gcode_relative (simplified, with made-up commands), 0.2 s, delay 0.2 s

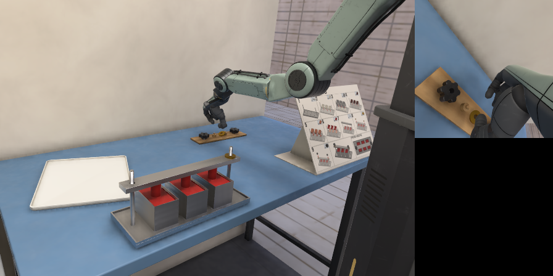R 690 256 55, 16 -34 -93, 92 39 1, 23, tips 22 27 129, 22 86 130, 8 52 89, -13 48 80. Base. Camera -562 523 448, 93 -17 -33, -16 -99 6

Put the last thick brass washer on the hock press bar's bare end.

G91 G1 X2.2 Y-6.8 Z0.3 A-1.4 B-0.5 C1.0 S23.4
